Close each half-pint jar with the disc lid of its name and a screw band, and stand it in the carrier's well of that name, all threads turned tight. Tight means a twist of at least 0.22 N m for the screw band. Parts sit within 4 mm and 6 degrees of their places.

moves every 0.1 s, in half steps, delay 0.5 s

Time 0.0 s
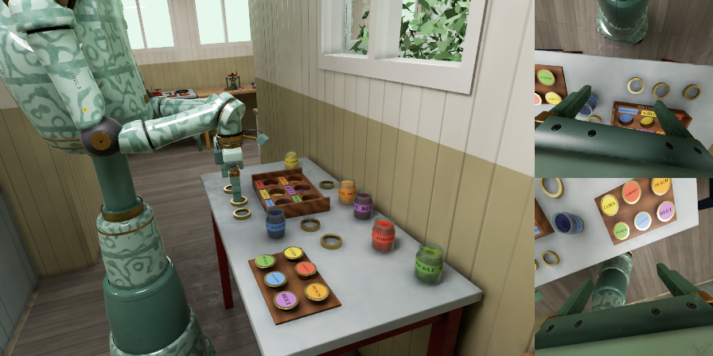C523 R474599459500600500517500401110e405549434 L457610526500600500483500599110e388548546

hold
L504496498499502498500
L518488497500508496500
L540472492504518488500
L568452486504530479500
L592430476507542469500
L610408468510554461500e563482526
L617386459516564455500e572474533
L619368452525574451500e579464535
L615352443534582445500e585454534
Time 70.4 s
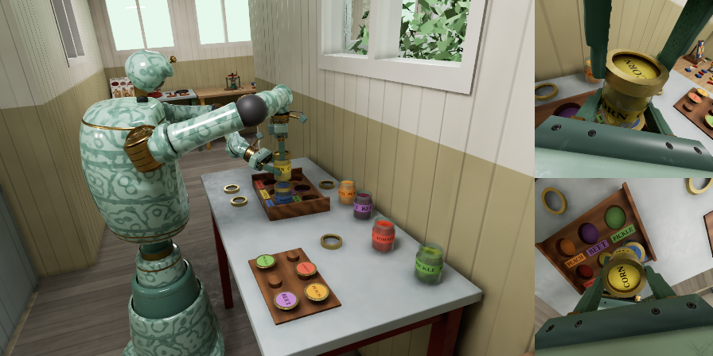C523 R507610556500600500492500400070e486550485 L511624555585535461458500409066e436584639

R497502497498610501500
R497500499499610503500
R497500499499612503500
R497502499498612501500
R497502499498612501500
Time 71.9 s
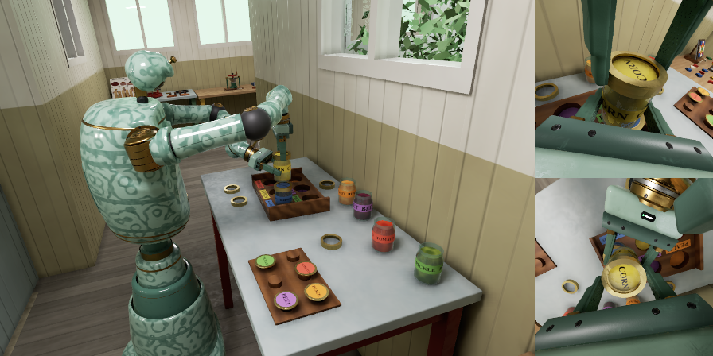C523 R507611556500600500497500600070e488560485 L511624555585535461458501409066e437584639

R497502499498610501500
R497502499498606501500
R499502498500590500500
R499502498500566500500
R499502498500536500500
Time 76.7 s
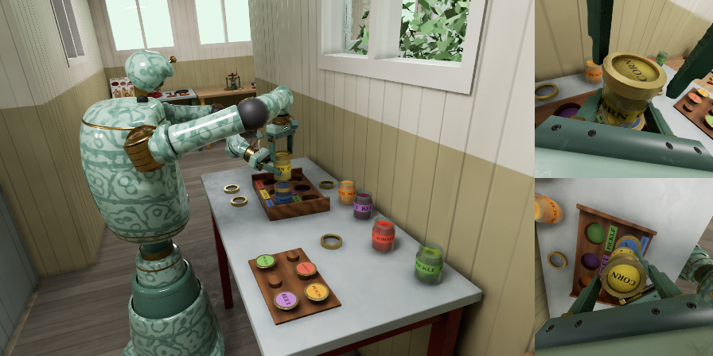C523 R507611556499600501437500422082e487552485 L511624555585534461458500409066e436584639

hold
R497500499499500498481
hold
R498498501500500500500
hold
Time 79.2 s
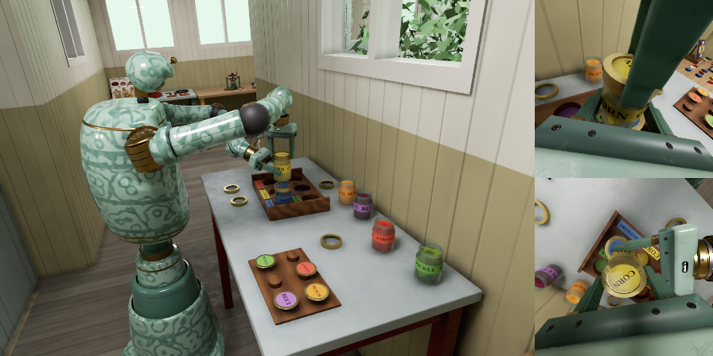C523 R507612556500600501413500550070e488556484 L511624555585535461458500409066e437583640

R498500501500522500500 L500496500499494498500
R497500499500516500500
R497498499500514500500 L500496500
hold
hold
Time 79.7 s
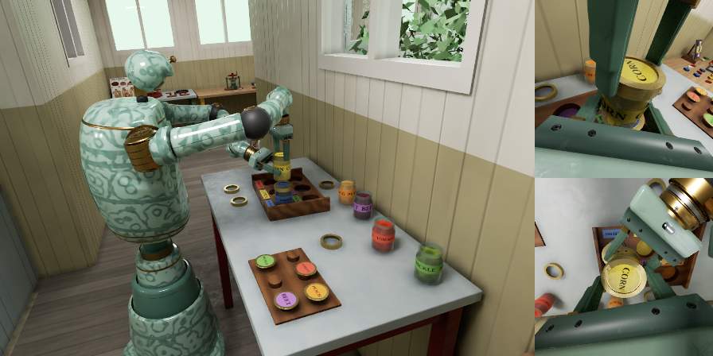C523 R507612556500600501459499591070e488559484 L511624555584534459456500410065e436583640

R498500501500504500490 L498498501500498500535
hold
L498502501
hold
hold
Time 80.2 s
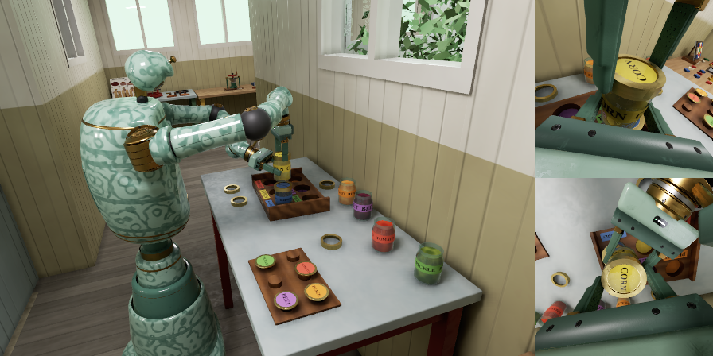C523 R507612556500600501470499596070e488559484 L511623555585534460457500409065e436584640

R507494495 L491498504
R516494491 L478498509
R526490485502498499500 L468500528500496500500
R532482483 L464500549500492500500
R523466488500494500500 L478498574500486500500
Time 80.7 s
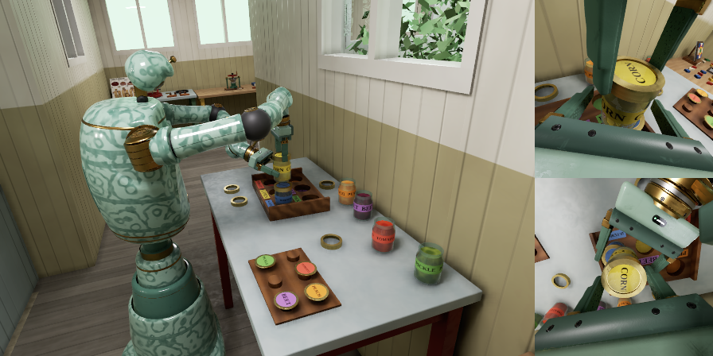C523 R507612556500600501472499596070e488560485 L511623555585534461458500409100e436584640

R505448502500490500500 L501498597500480500500
R485442521499488498500 L515498611500476500500
R471454540499484498500 L516500614500474500500
R461480559500482500500 L517500616500472500500
R454510573500482500500 L519500615500472500500
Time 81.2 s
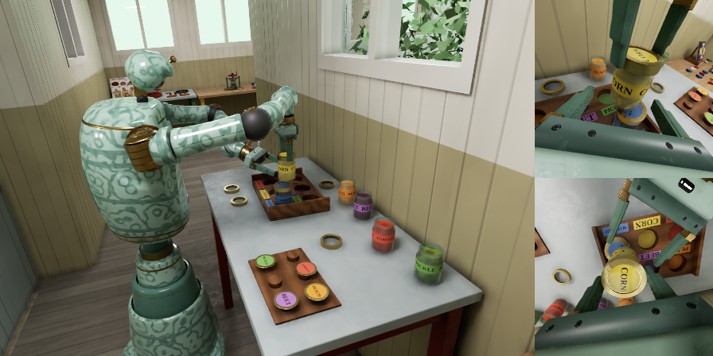C523 R512611553500600502471498596070e488559483 L505624561587534463461500408100e432585645

R453538571500482500500 L520500617501472502500e464486528
R458560560499482498500 L517498616501472502500e470486521
R471570540500484500500 L516498608500474500500e471490518
R485570521500486500500 L513498596500478500500
R494556507500492500500 L510500572502482499500
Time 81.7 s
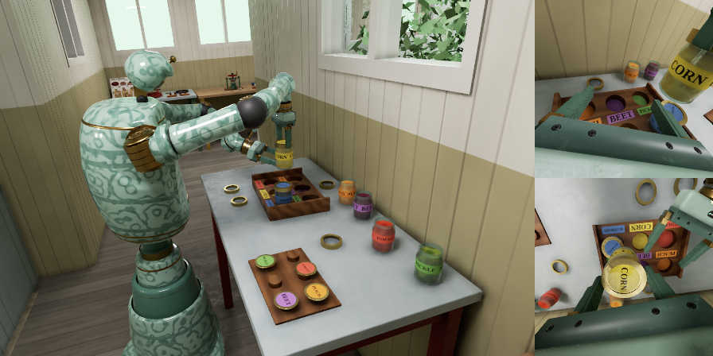C523 R509601560500600501460499591070e486552490 L508623589592534482481500402100e419584656

R497534499 L505498545502488499500
R497516499 L502498521500494500500
L500498511
R497500499 L499498503
hold
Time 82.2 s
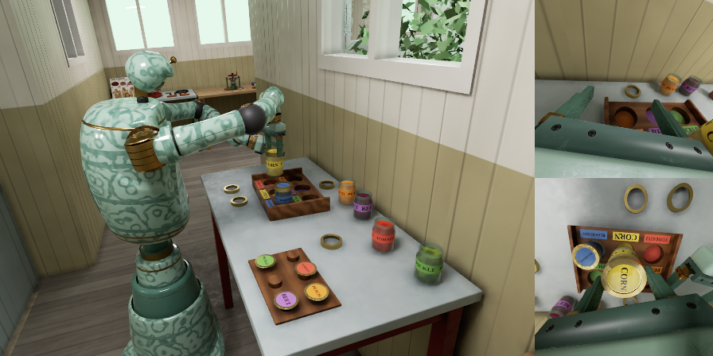C523 R500616574500600501446499584070e485561502 L512624618594535504504500400100e410581662

hold
hold
hold
hold
hold
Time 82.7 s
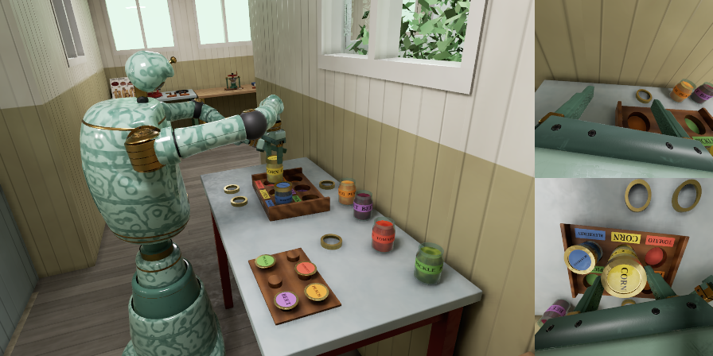C523 R499622574500600501445499584070e485564502 L513624625593535509510500400100e409581662

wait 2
R501512502499498498500 L497500499
R503530503
R503546503499500498500
R505550502
R502552499 L499498498
R499548498
R497540499
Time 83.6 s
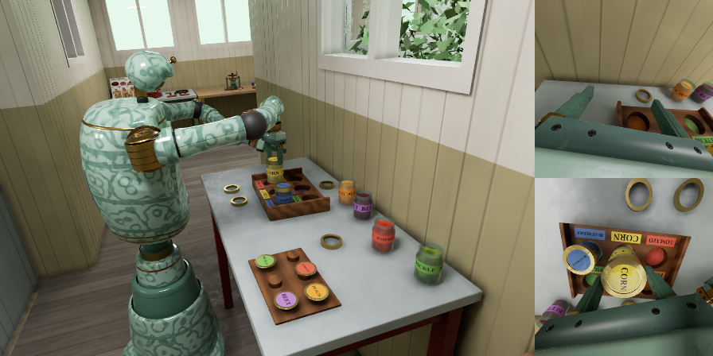C523 R500624575500600500444500583070e485565502 L513624625593535509510500400100e409581662

R497528499
R500514500
R500504500
hold
hold
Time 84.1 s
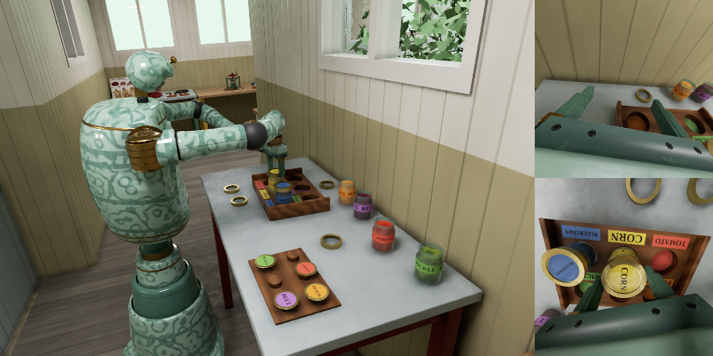C523 R500638575501600500445500583070e485573503 L513624625593535509510500400100e409581662

R499500498502500499514
hold
hold
hold
R498492501
R498478501
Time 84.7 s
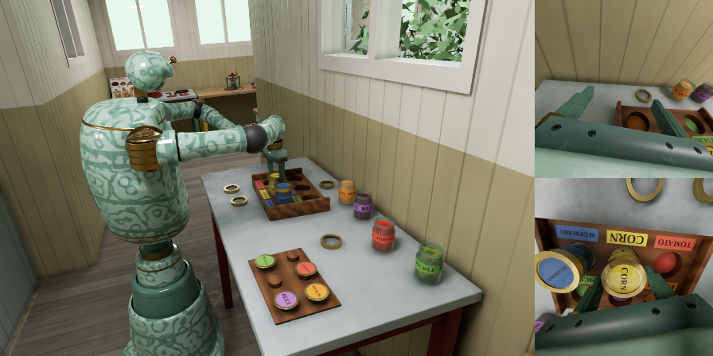C523 R500641575501600500445500583070e485576504 L513624625593535509510500400100e409581662

R498462496500498500494
R501450487500496500500
R503446464500492500500
R506452435500486500500
R511460409498484501500e518476411
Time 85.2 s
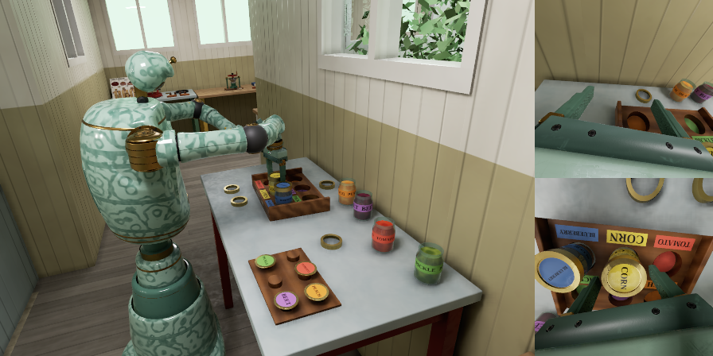C523 R500640575501600501445500583084e485576503 L513624625593535509510500400100e409581662

R512466398498484501500
R511472394499484503500
R510478392501484502500
R512480391500486500500
R512482391498486501500
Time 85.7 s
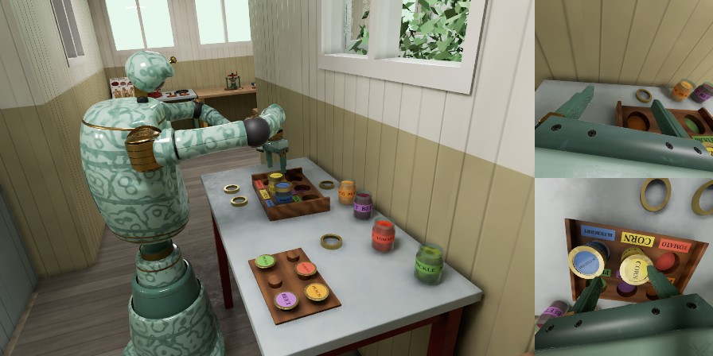C523 R502628565502600501438500579078e488568495 L513624625593535509510500400100e409581662

R512482391498484501500
R512484391498484501500
R512484398499486503500
R511486409499488503500
R506490431498490501500
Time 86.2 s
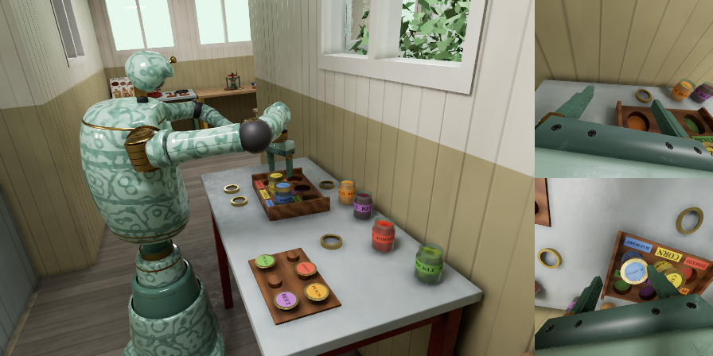C523 R505621538502600502428500570078e489563468 L513624625593535509510500400100e409581662

R503492455
R504496477500498500500
R502498488500498500500
hold
hold
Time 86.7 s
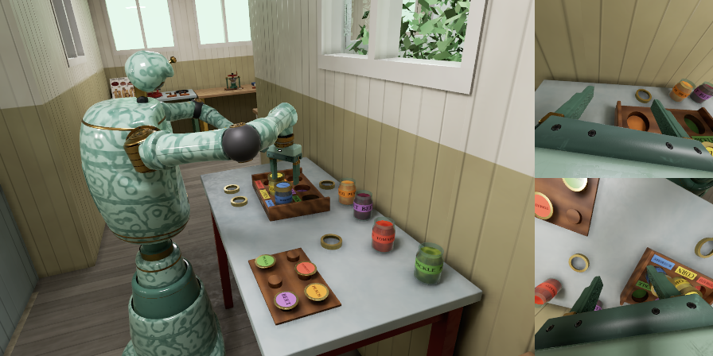C523 R509618512500600501420500560078e482560445 L513624625593535509510500400100e409581662

hold
B501497498
B504487494
B508474488
B512460481
B515450476
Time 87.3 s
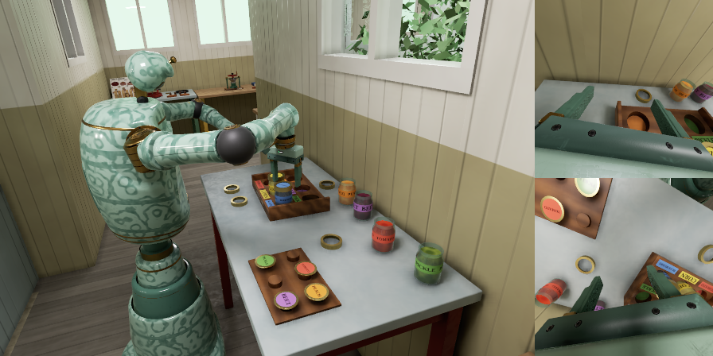C523 R509617507501600501419500558078e479560440 L513624625593535509510500400100e409581662

B517443473
R500500496 B517441472
B517442472
B516447475
B514455479
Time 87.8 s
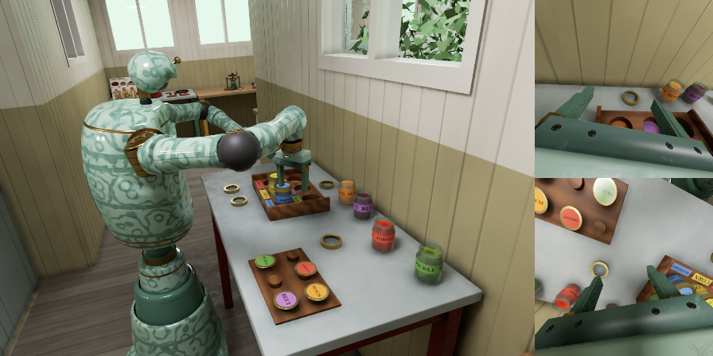C523 R516617491501600500421500561078e482560428 L524624609594534505505500400100e419581653

B510467484
B506480490
hold
hold
hold
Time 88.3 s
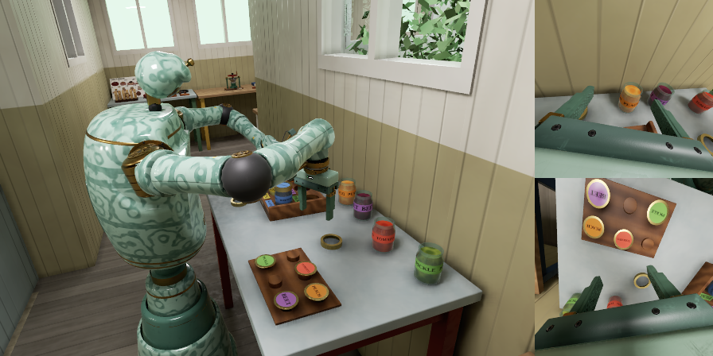C523 R528617451501600501427500569078e488560392 L548624567594535496496500400100e448581622

hold
hold
hold
hold
R489508494500498500500 L506502493500498500500
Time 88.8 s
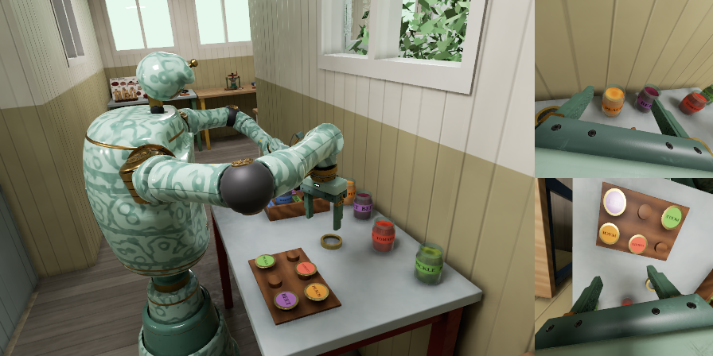C523 R530617442501600501429500571078e489560380 L553624558594535494494500400100e456581611

R478520483500494500500 L518506480500494500500
R462540466500488500500 L536512462500486500500
R446554453500482500500 L551518449500480500500
R437566446500480500500 L559522437500478500500
R434570443498478501500 L561524432502476499500
